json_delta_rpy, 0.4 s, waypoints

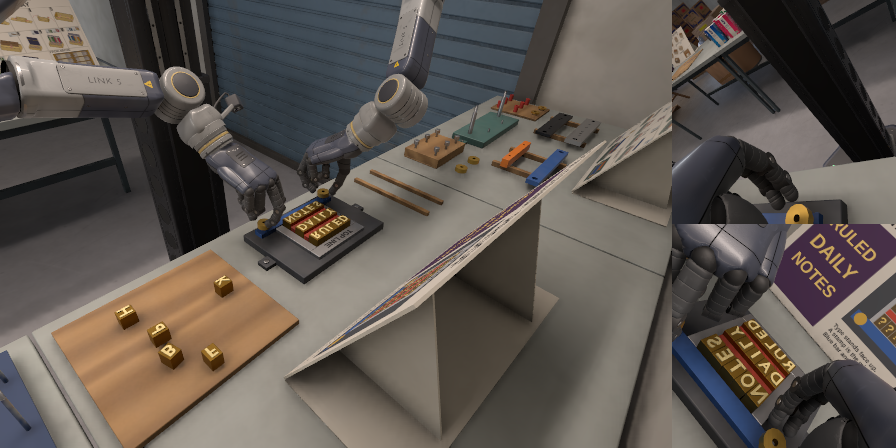R 310 -80 903, 8 4 -100, 95 31 9, 23, tips 14 27 125, 24 65 125, 6 65 126, -10 43 56, -22 42 51. L 316 73 902, -8 -3 -100, 88 47 -8, 24, tips 16 -28 124, 23 -66 125, 7 -67 125, -10 -43 56, -22 -42 51. Base. Camera 771 -429 1305, -51 62 -59, 75 66 5

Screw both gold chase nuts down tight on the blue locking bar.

{"right": {"position": {"x": -1.1, "y": -1.6, "z": -0.4}, "rotation": {"roll": 0.2, "pitch": -0.1, "yaw": 48.4}, "grip": 0.32, "thumb": {"thumb_x": 0.0, "thumb_y": -2.5, "thumb_z": 0.0}, "index": {"index_x": 0.0, "index_y": 3.9, "index_z": 0.0}, "middle": {"middle_x": 0.0, "middle_y": 5.0, "middle_z": 0.4}, "ring": {"ring_x": 0.1, "ring_y": -2.4, "ring_z": 6.2}, "little": {"little_x": 0.5, "little_y": -1.6, "little_z": 4.7}}, "left": {"position": {"x": -0.5, "y": 0.5, "z": 0.1}, "rotation": {"roll": -0.3, "pitch": 0.1, "yaw": 48.2}, "grip": 0.31, "thumb": {"thumb_x": 0.1, "thumb_y": 3.3, "thumb_z": 0.1}, "index": {"index_x": 0.0, "index_y": -2.0, "index_z": 0.2}, "middle": {"middle_x": 0.0, "middle_y": -1.5, "middle_z": 0.2}, "ring": {"ring_x": 0.1, "ring_y": 2.4, "ring_z": 7.5}, "little": {"little_x": 0.3, "little_y": 2.1, "little_z": 6.1}}, "base": {"forward": 0.0, "left": -0.4, "turn_left": 0.0}}
